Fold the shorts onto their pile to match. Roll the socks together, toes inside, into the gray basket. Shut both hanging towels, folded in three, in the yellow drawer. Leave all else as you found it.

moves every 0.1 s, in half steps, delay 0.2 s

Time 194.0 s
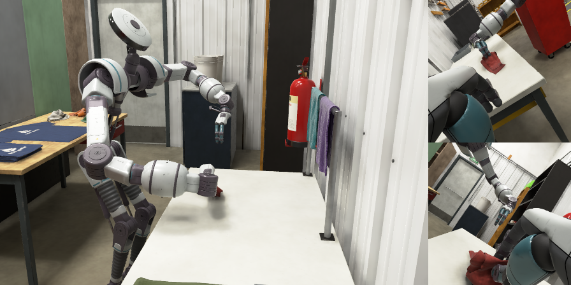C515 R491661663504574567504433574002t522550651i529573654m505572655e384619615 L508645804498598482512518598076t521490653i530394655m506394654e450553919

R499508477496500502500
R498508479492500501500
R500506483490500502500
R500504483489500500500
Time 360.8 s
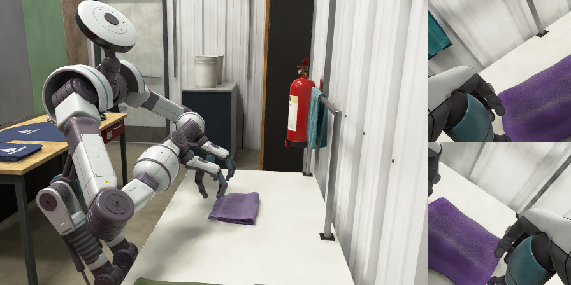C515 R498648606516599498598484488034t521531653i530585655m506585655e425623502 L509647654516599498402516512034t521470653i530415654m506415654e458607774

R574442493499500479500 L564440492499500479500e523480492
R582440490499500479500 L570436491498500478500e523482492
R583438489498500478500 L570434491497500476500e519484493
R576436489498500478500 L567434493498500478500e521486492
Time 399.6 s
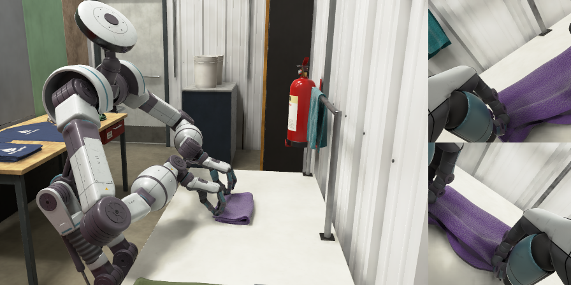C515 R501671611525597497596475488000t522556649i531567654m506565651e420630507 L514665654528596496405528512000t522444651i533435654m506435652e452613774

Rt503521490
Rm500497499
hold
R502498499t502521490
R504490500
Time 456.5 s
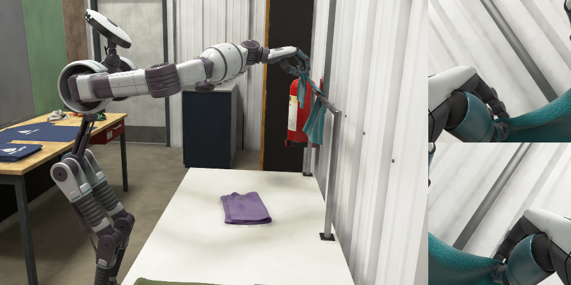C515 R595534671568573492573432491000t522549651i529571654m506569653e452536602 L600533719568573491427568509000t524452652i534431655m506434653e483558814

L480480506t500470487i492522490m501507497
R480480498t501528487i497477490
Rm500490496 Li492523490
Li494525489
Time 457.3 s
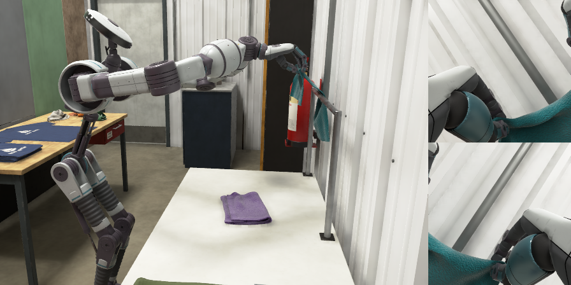C515 R592532672566575491574433491000t524550652i531571655m506567653e451534601 L598531719566575492426566510000t525450652i529429656m506436652e483556815

Rt502529487
Rm501491496
hold
hold
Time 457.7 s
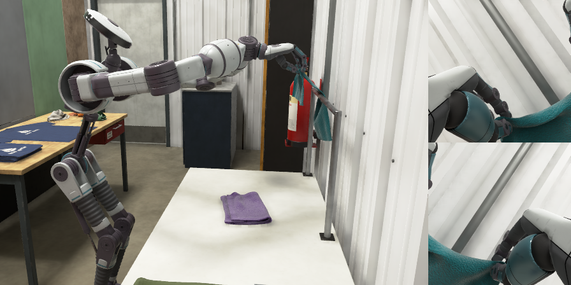C515 R592532672566575491574433491000t524550652i530570655m505567653e451534601 L597530719566575492426566509000t530450653i537430656m506438652e483556815

Ri499476490
L490490504
hold
Rt503530487m501491496
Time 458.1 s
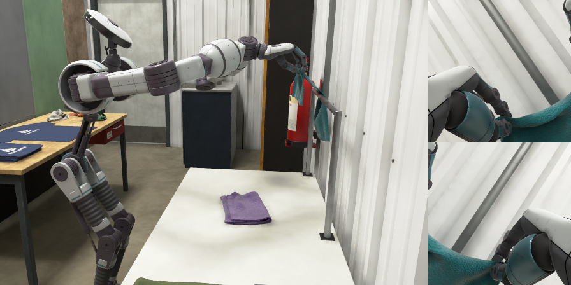C515 R592532672566575491574433491000t523550652i528570655m506566653e451534601 L597530719566575492426566509000t530450653i537430656m506439652e483556815

Rt503530486
hold
Rt503531486i504476490
hold
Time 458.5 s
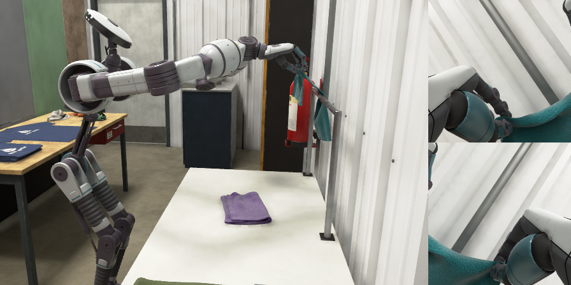C515 R592532672566575491574433491000t523550652i525570655m506565654e451534601 L597530719566575492426566509000t530450653i537430656m506439652e483556815

Rm501491495
hold
hold
Ri489479491
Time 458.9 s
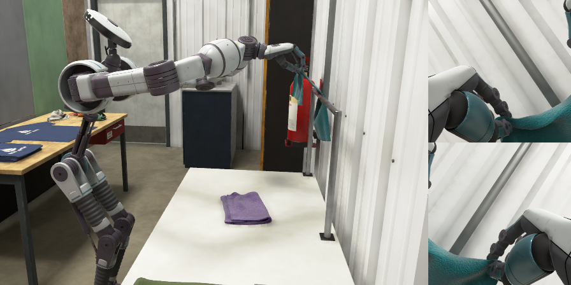C515 R591531671566575491574433491000t530551653i539568655m506561652e451534601 L597530719566575492426566509000t530450653i537430656m506439652e483556815

hold
Ri491477490m500495498
Ri496474488
hold
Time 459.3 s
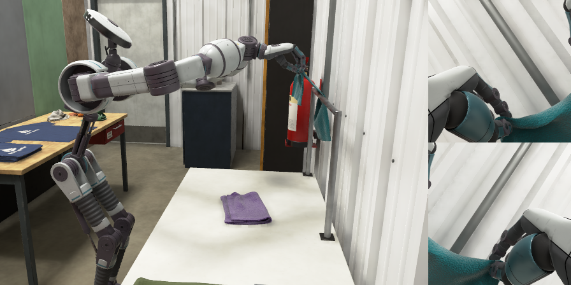C515 R591531671566575491574433491000t527552652i533571656m506561651e451534601 L597530719566575492426566509000t530450653i537430656m506439652e483556815

hold
Rt497530486i497473488
hold
hold
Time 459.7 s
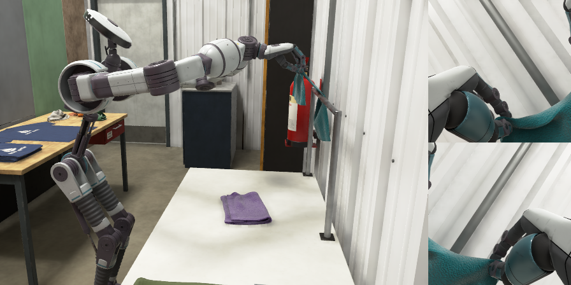C515 R591531671566575491574433491000t530552652i534572656m506560651e451534601 L597530719566575492426566509000t530450653i537430656m506439652e483556815

Ri501472488
hold
Rm501495498
hold
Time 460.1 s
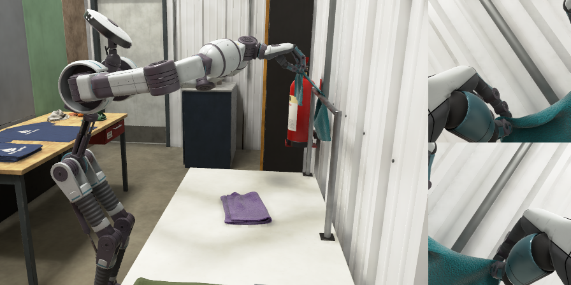C515 R591531671566575491574433491000t526553652i528572656m506560651e451534601 L597530719566575492426566509000t530450653i537430656m506439652e483556815

hold
hold
hold
hold
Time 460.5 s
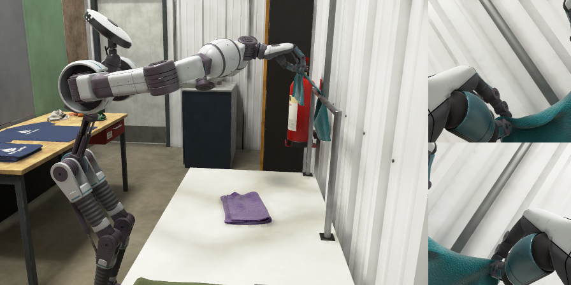C515 R591531671566575491574433491000t528552652i530572656m506560652e451534601 L597530719566575492426566509000t530450653i537430656m506439652e483556815

hold
hold
hold
hold
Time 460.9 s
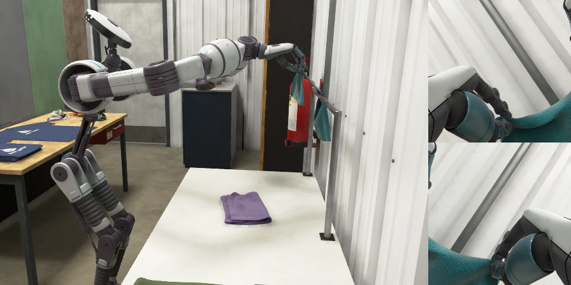C515 R591531671566575491574433491000t528552652i530572656m506560652e451534601 L597530719566575492426566509000t530450653i537430656m506439652e483556815

hold
hold
hold
R498486498 L500488502
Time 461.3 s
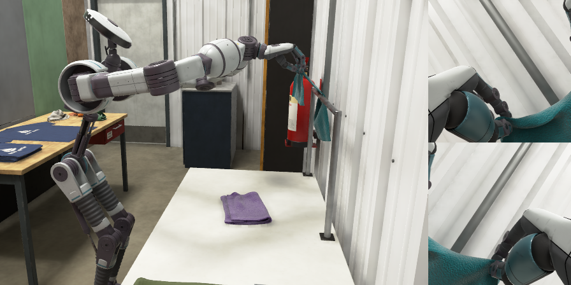C515 R591531671566575491574433491000t528552652i530572656m506560652e451534601 L597530719566575492426566509000t530450653i537430656m506439652e483556815

R506484496 L508486500498500498500e502490496
R514482496500500496500 L514484500498500496500
R516482496 L516486500
R518482496500500496500 L520484498
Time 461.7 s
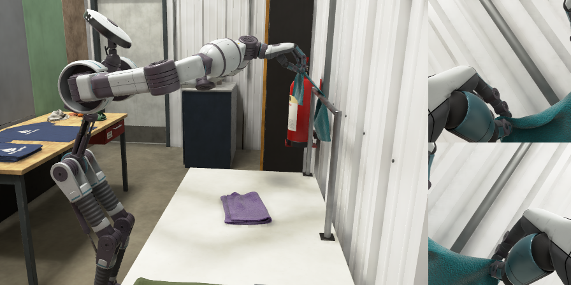C515 R592531671566575491574433491000t528552652i530572656m506560652e452534602 L599530719566575492426567509000t530450653i537430656m506439652e483556814

R522482496500500496500e508492514 L524484496500502496500
R526482496 L528484496
R530480496500500496500 L530484496500500496500
R534480494500500494500 L536480498498500494500
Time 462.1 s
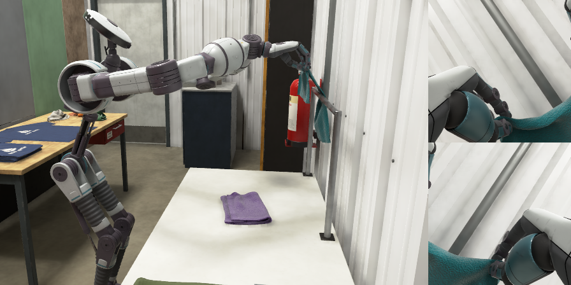C515 R597529670567573491573432491000t528552652i530572656m506560652e454533604 L603527718567573492427568509000t529450653i537430656m506439652e484554811

R540480493500500494500 L540480497498500494500
R540476495500500494500 L540478497498500494500
R536472494498500494500e512488526 L536474496500500494500e506480472
R522470496498500494500e508486518 L524472498500500494500e502480482
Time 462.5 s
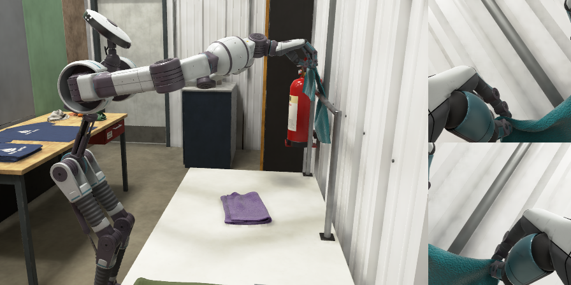C515 R605526670569572491571430491000t528552652i530572656m506560652e457533609 L611525717569572491429570509000t529450653i537430656m506439652e486553806

R510464496500500494500e504486512 L512466500e502480486
R502460498500500494500e502488508 L504462500498500494500e502484490
R500454496e500482508 L500458500
R498450496500502494500 L498454504
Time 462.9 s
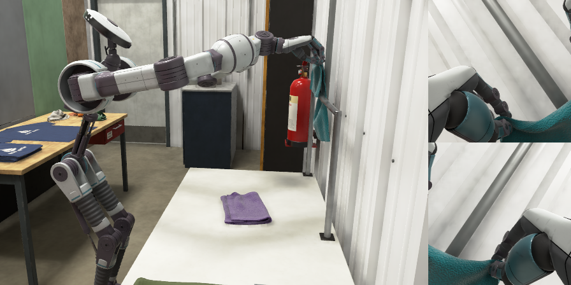C515 R611522669571570491570429491000t528552652i530572656m506560652e459531614 L617521717571570491430571509000t529450653i537430656m506438652e487549801

R492444494 L496452506500500496500t497468485
R486440494500500494500 L490448508
R482434492t498533485m500495497 L486444510498498494500i491525489
R480434492500502492500i499475489 L482440512m500505497
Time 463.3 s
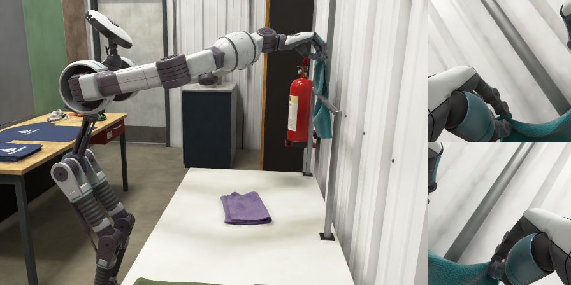C515 R614518670571569491569428492000t528550653i530570656m506559652e460529616 L619516715571569491431572509000t529451653i537431656m506438652e487546799

R478434492 L482442514498498494500m500506497
R476442492t498540482i500477490 L480448516t498464484i494524489
Rt498543481m500496498
Ri501479490 Li496524489
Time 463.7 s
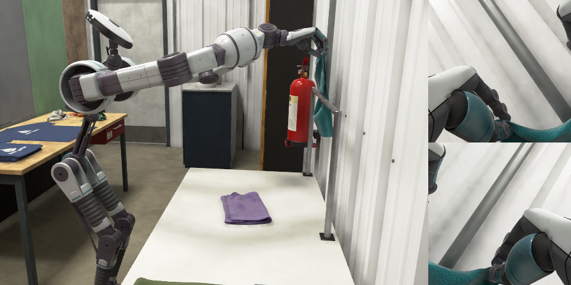C515 R615513670572569491568428492000t528542656i528564654m506557651e460527618 L620512714572569491432572509000t528454654i534434655m506439651e487543797

Rt499545481 Lt499460483
Ri500479490
Rt499546481m501497499 Lt500459482m501505498
hold
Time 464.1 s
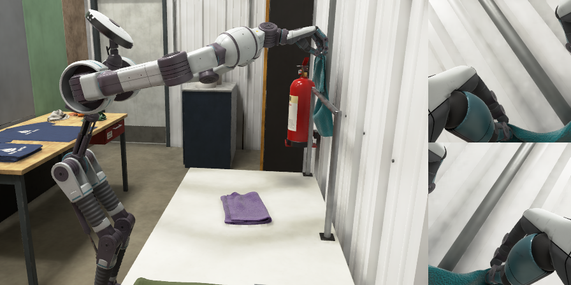C515 R615512670572569491568427492000t528541656i531563654m506556650e460526618 L620511714572569491432573509000t526457655i529435655m506440651e487543796

Ri497479490m501496498 L478462520i500523489
hold
Lm500505497
Ri497479490
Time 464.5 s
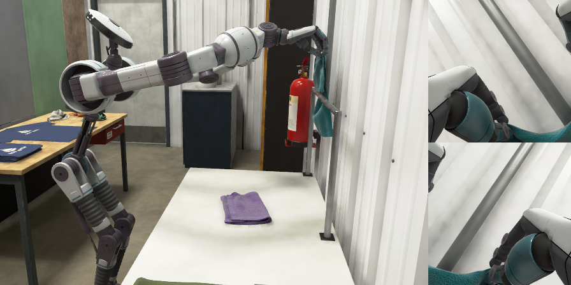C515 R615512670572569491568427492000t528540656i531562654m506556651e460526618 L620511714572569491432573509000t526457655i529436655m506441652e487543796

hold
hold
Rt499548480
Rm500496498
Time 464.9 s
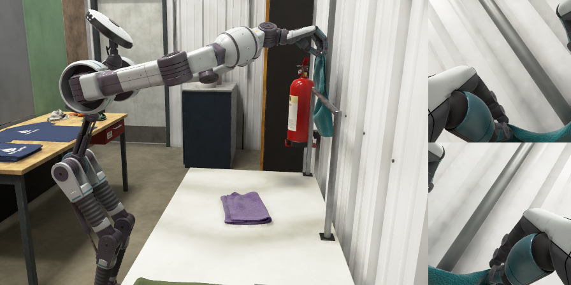C515 R615512670572569491568427492000t527540656i531561654m506555651e460526618 L620511714572569491432573509000t526457655i529436655m506441652e487543797

hold
hold
Ri498479490
hold
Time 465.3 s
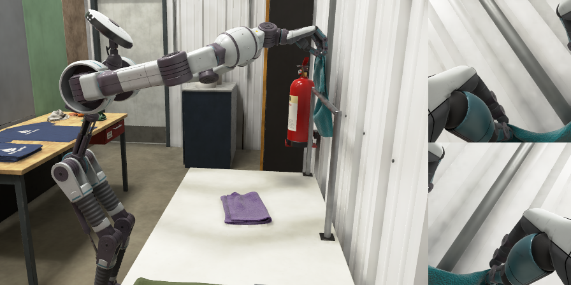C515 R615512670572569491568427492000t527540656i531561654m506554651e460526618 L620511714572569491432573509000t526457655i529436655m506441652e487543797

hold
hold
hold
hold
hold
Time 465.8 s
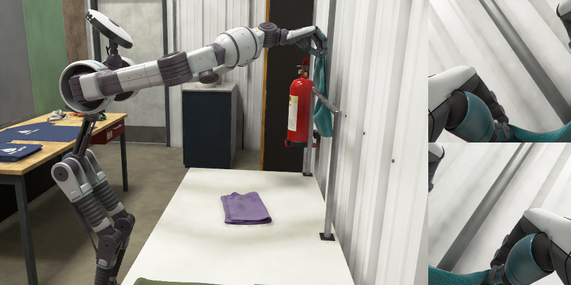C515 R615512670572569491568427492000t527539656i529561654m506554650e460526618 L620511714572569491432573509000t526457655i529436655m506441652e487543797

hold
hold
R474464492 L478468518
R474476492 L478480518
R474488492e494502486 L478492518
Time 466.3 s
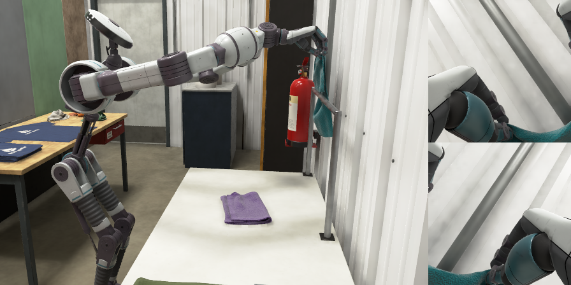C515 R615512670572569491568427492000t527540656i529561654m506554650e460526618 L620511714572569491432573509000t526457655i529436655m506441652e487543797

R478496494i499478489e494506486 L480500514
R482504496500500496500e494510486 L484508512e498514516
R486512496e496514486 L488514510e498514516
R490512494 L492514508e498514514
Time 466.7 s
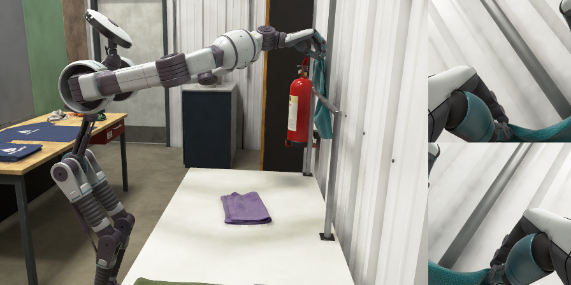C515 R613516669573568491567426491000t527541656i530562654m506554650e460528616 L619515715573568491432573509000t526457655i529435655m506441652e487546798

R492516496 L494516506500500498500e498516510
R494504498 L496502504i499524489e498506506
Ri497478489
hold
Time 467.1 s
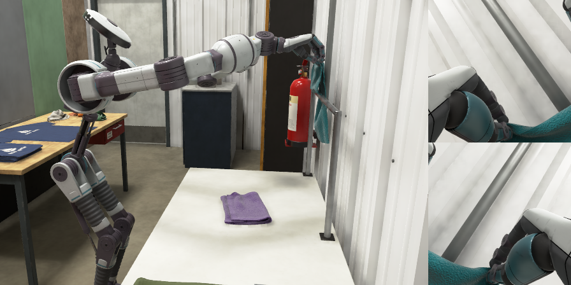C515 R612520669574567491567426491000t526542656i531562655m506554650e459531614 L618519716573567491433574509000t526456655i529435655m506441651e487550801

hold
hold
hold
hold
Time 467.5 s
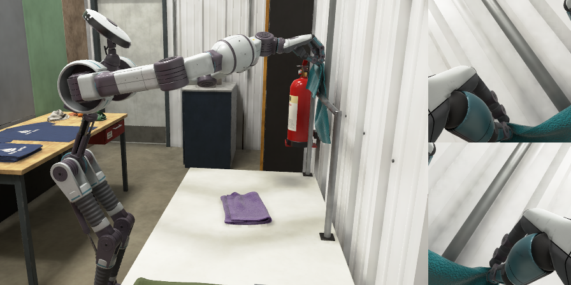C515 R612520669574567491567426491000t526543656i531563655m506554650e459531614 L618520716573567491433574509000t527456655i531435655m506441651e487550801

R496502496500498500500 L490500498
R494514492500496500500 L484510494
R494524486500494500500 L480518490
R494524484500492498500 L480520484
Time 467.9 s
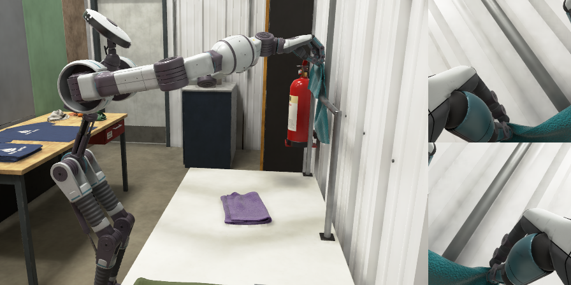C515 R612521668573567491567426492000t526543656i531563655m506554650e459532614 L617520716573567491433574508000t527456655i531435655m506441651e487550801

R496530482500492498500 L482522482
R496532482500492500500 L482526480
R496532478500490500500 L480528476
R496534474500488500500 L480528472
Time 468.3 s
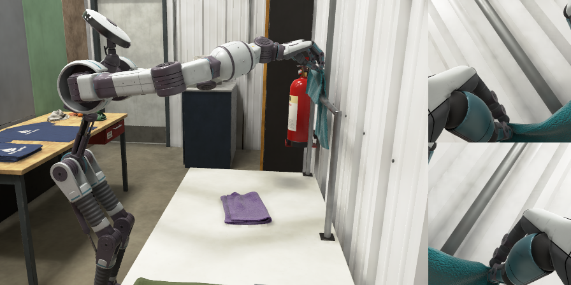C515 R611528665574567495567426495000t526544656i531563655m506555651e457536609 L614525713574567491433574508000t526456655i531435655m506441651e486554802

R496538468500484500500e478514464 L480528466e502514492
R496536462500482500500e477510462 L481530460e502512488
R499536456500480500500e474506464 L479530456e502514482
R499534454500478500500e476500468 L479526452e504516476
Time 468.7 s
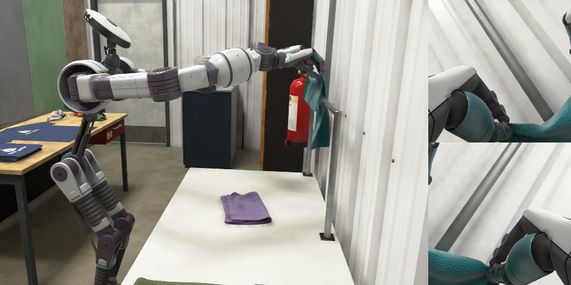C515 R611536660574567502567426502000t526544656i531563655m506555651e454540604 L610532707574567491434574508000t526456655i531435655m506441651e487559801

R501532452500478500500e476488470 L483524452e504512472
R499532450502478500500e476476476 L487524452e506510468
R499522454502480500500e478452482 L491514450e504504466
R497516454502482500500e482426494 L493510454
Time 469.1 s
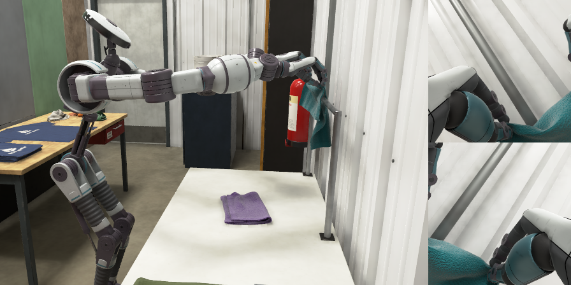C515 R611544652573567512566426512000t526544656i531563655m506555650e449541597 L606538698574567491433574508000t526456655i531435655m506441651e487562797

R497514460500484500500 L495508460
R497506460500486500500e490400520 L494504464
R495506462500488500500e496414526 L494504466e502500472
R495512460500488502500e500438526 L494508466
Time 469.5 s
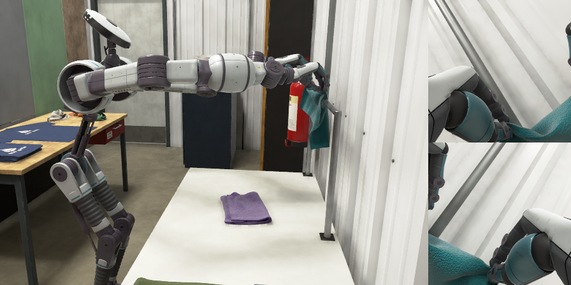C515 R611548643571566522564425519000t526544656i531563655m506555651e446529595 L605541689574567491433574508000t526456655i531435655m506441651e488563790

R499492460500490500500 L496486466
R493510462498490502500 L492510466
R494506472498494502500 L496508476
R498496480
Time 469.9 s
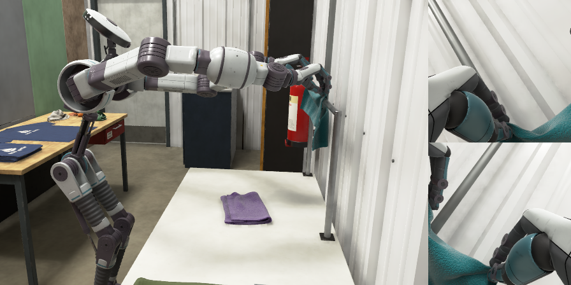C515 R610549637569567528562425524000t526545656i531564655m506556651e446516601 L604542682573567491433574508000t526456655i531435655m506441651e489562785

hold
R496496490
hold
hold
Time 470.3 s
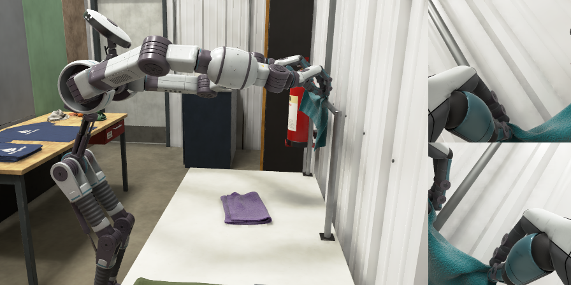C515 R610550636568567530562426526000t526545655i531564655m505556652e447515602 L604542681574567491433574508000t526456655i531435655m506441651e489563782

hold
L498500494
L498498492
L496496492
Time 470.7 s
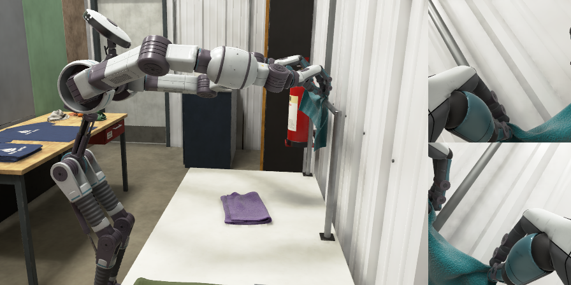C515 R610550635568567529562426526000t526545655i531564655m505556652e446515602 L604542681574567491433574508000t526456655i531435655m506441651e489563782

hold
hold
hold
hold
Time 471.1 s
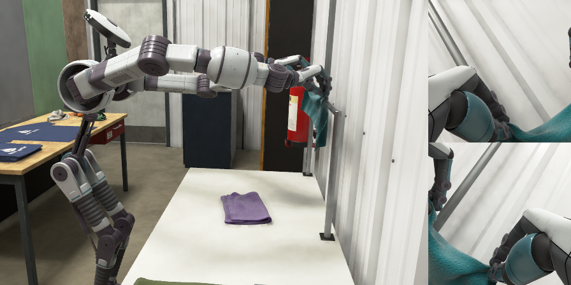C515 R610550635568567529562426526000t526545655i531564655m505556652e446515602 L604541680574567491433574508000t526456655i531435655m506441651e489563782

hold
hold
hold
hold
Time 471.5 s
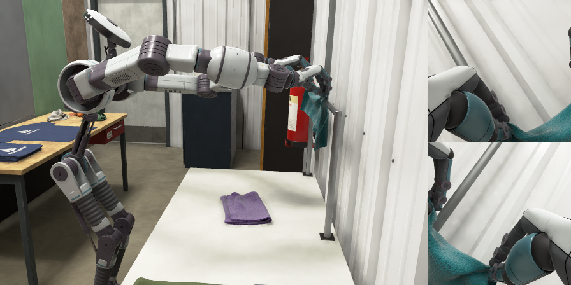C515 R610550635568567529562426526000t526545655i531564655m505556652e446515602 L604541680574567491433574508000t526456655i531435655m506441651e489563782

hold
hold
hold
hold
